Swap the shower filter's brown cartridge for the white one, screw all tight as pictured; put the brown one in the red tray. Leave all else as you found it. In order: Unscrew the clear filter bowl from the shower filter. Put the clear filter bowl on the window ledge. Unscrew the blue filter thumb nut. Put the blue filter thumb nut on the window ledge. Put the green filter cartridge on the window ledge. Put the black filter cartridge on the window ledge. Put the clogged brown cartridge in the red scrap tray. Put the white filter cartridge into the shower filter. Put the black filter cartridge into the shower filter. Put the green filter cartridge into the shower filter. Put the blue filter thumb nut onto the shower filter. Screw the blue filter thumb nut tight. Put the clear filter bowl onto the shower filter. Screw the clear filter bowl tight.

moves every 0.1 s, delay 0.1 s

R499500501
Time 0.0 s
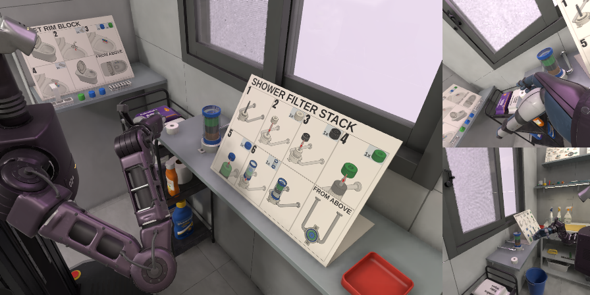C537 R443610434440523576579511560081t513490603i518589604m503590605r489590602l476588586e464645340

hold
Ri501500500r500491501l500498501
Rm501500500r500464495l502480506
Ri502500500m502500500r502446473l505455497
Rr502455456l506448474
Rl504466460
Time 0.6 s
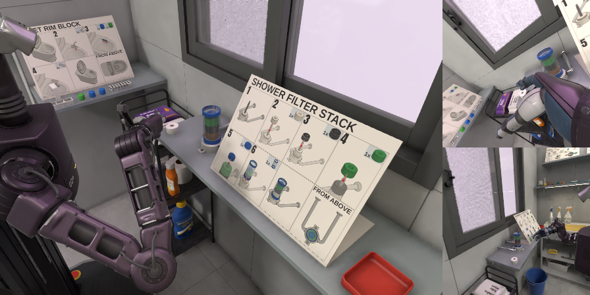C537 R443610434439523576579511560081t513490603i519589604m504590605r489555597l478567591e464645341

Rr501496480l502488467
Rl500499487
Rr500501496l500500496
R499498501r500501496l500501498
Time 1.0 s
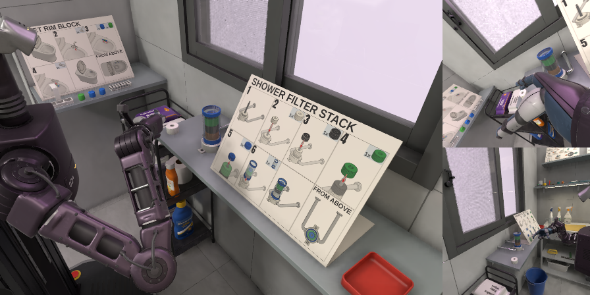C537 R443610434439523576579511560081t513489603i520589604m505590605r492533559l482532552e464645341

R499494501r500500498l501500499e500494500
R499489501r500500499l500500499e499489499
R499484501e499484499
R499479501e500479500
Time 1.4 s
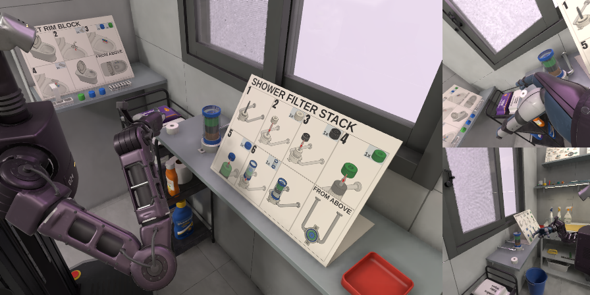C537 R443607434439523576579511560081t513489603i520589604m505590605r492534556l482532551e464643341

R500474501e502475501
R499472501e503473501
R499475500e502475500
R499478500e501479500
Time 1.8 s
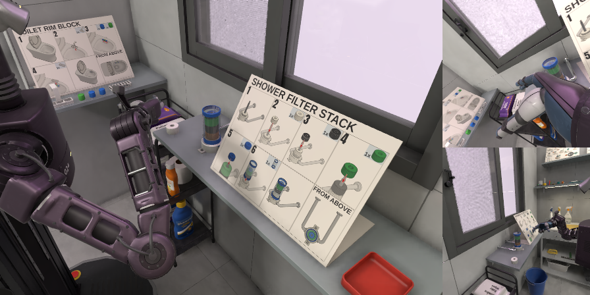C537 R443597434440523576579511560081t513489603i520589604m505590605r492534556l482532550e465633341

R499480501e500481500
R499481501e499481500
R499482501e499481499
R499482501e499482499
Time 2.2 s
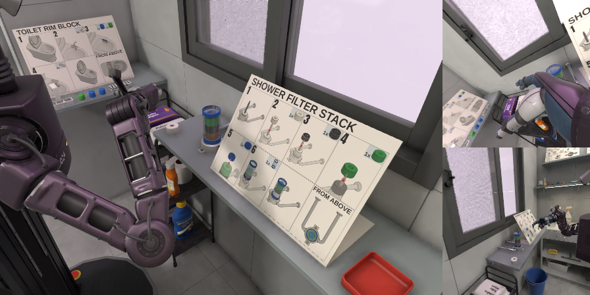C537 R443588434439523576579511560081t513489603i520589604m505590605r492534556l482532550e465624341

R499479501e500480500
R499478501e500478500
R499478501e500477500
R499480501e499480499
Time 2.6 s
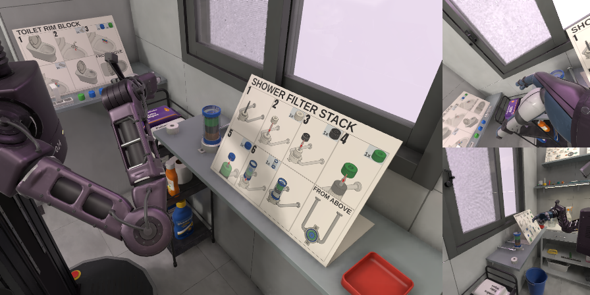C537 R443579434439523576579511560081t513489603i520589604m505590605r492534556l482532550e465615341

R500479501e500479500
R499480501e500480499
R499480501e500480500
R499480501e499480500
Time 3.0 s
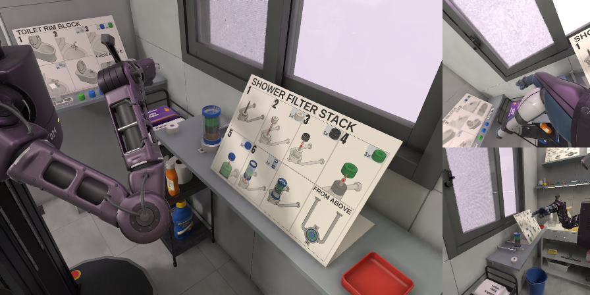C537 R443571434439523576579511560081t513489603i520589604m505590605r492534556l482532550e465607341

R499480501e499480499
R499480501e499479499
R499481501e498481499
R499485501e497485498
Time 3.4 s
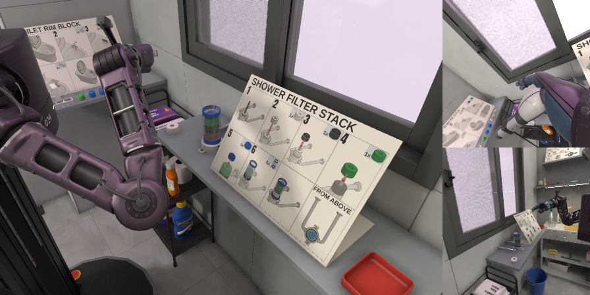C537 R443562434439523576579511560081t513489603i520589604m505590605r492534556l482532550e465598341

R499491501e498490498
Re499496499
hold
hold
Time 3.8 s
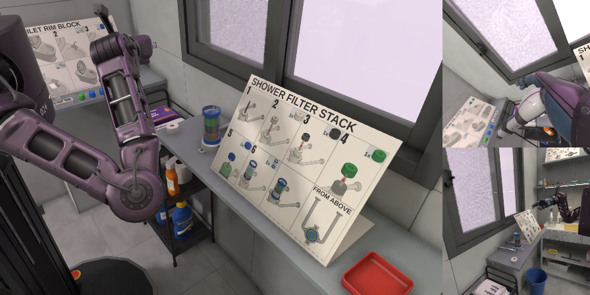C537 R443558434439523576579511560081t513489603i520589604m505590605r492534556l482532550e464594340

hold
B501503506
B504509518
B507518534
B510525549
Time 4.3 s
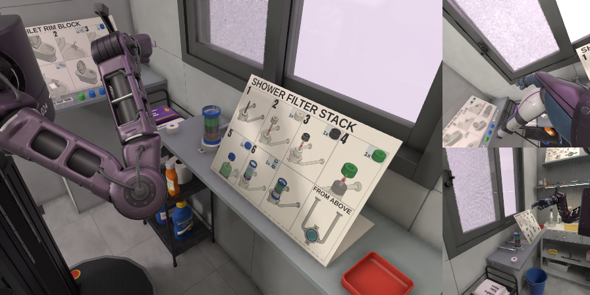C537 R442558436438523575578511562081t513489603i520589604m505590605r492534556l482532550e466594345

B512531560
B513534566
B513536569
B512535567
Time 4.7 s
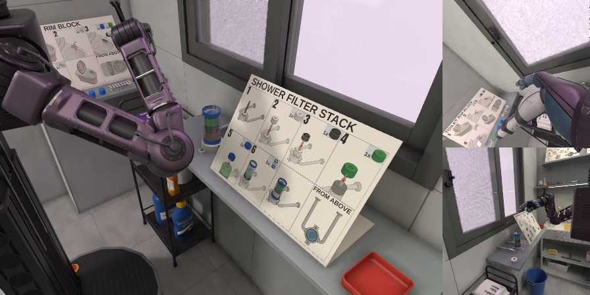C537 R435558463426523563566511574081t513489603i520589604m505590605r492534556l482532550e474594375

B511531561
B510525550
B507518535
B504510519
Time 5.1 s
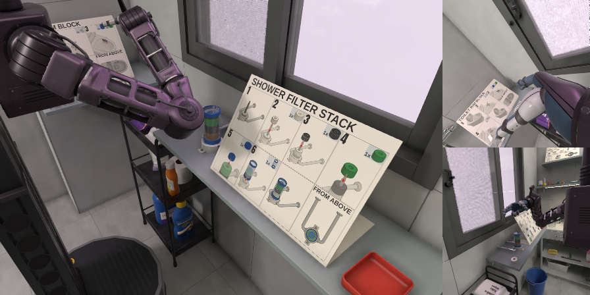C537 R422558488416523548552511585081t513489603i520589604m505590605r492534556l482532550e476594408

hold
hold
hold
hold
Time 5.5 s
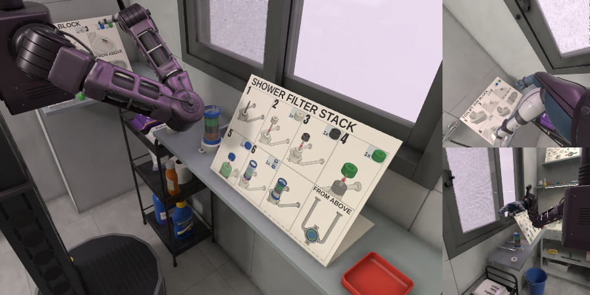C537 R419558491414523546549511587081t513489603i520589604m505590605r492534556l482532550e476594414

hold
hold
hold
hold
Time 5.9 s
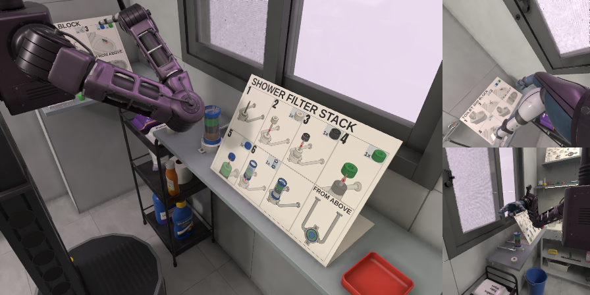C537 R419558491414523546549511587081t513489603i520589604m505590605r492534556l482532550e476594414

R512509499497504496500
R526518497494509492500
R539525492492513489500
R547530489490515487500
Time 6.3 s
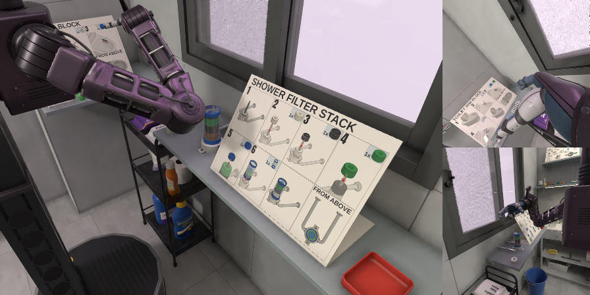C537 R424562491418529550555512583081t513489603i520589604m505590605r492534556l482532550e477593409

R550532485488516486500
R550533483487516486500
R549531479486515486500e502477456
R548529477486515487500e501475459
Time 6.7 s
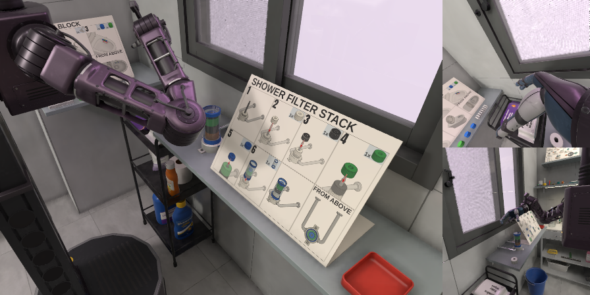C537 R446576485439552559574511567081t513489603i520589604m505590605r492534556l482532550e478589392

R549528473485515487500e497480464
R548528470484514487500e496477466
R546526467484513488500e494477469
R545523465484513488500e493482474
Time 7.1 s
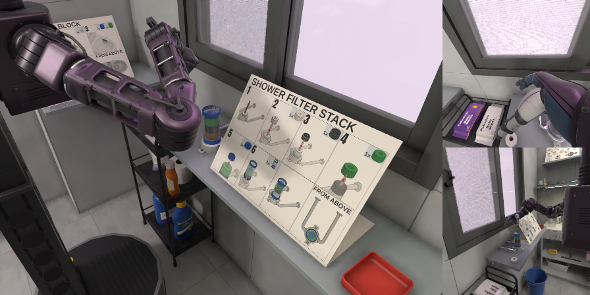C537 R468589473463574556588508547081t513489603i520589604m505590605r492534556l482532550e477579376

R542521464483513489500e494483478
R539518464483513490500e495482481
R530513470486510492500e495487485
R522509477490507494500e495493490
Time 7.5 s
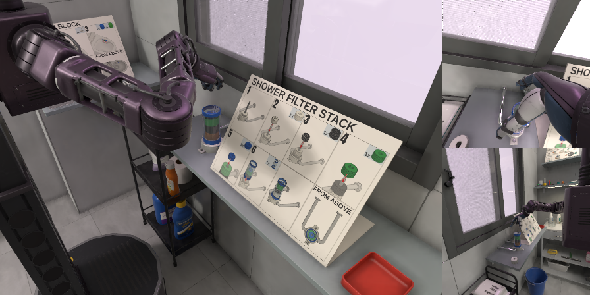C537 R487599458485590541596503529081t513489603i520589604m505590605r492534556l482532550e475572366

R511505488494504497500e498497495
hold
hold
hold
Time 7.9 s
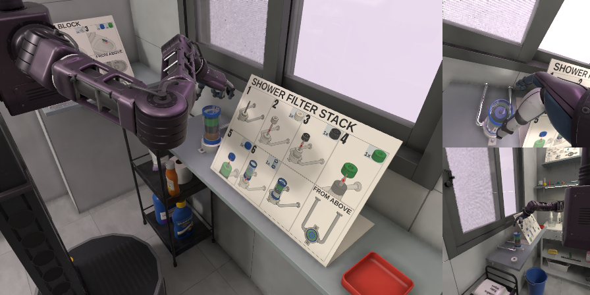C537 R494601451492594533598500522081t513489603i520589604m505590605r492534556l482532550e474570363

hold
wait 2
R498500502
hold
hold
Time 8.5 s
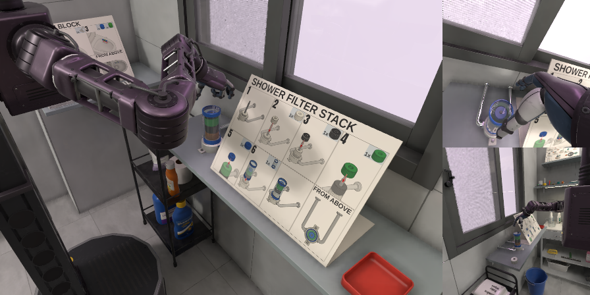C537 R493601451492594533597500522081t513489603i520589604m505590605r492534556l482532550e474570364

hold
R498501502497502499500t500510501i500492501m500490500e503500504
R497503504495505499500e509488513
R497504505494506499500t500508501m500495500e512474515
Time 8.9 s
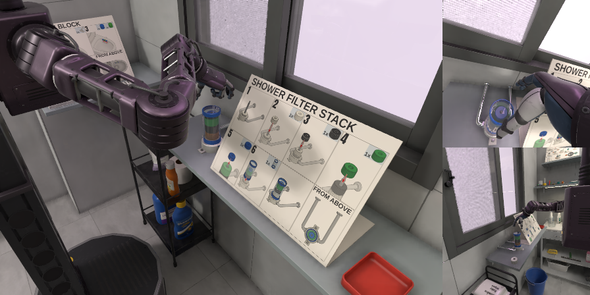C537 R493602451493594532598500521081t513491604i520587605m505588605r492534556l482532550e475570365

R498504504493506499500t500502500i500499500m500499500e513461516
R497505504493506499500t500512501i500494501m500494500r500500498l501501499
R497506504491508499500t500505501i500498501m500497500r500500499l501500500e512461527
R497508505489509499500t500514501i500493501m500493500r500500498l500501498e511442540
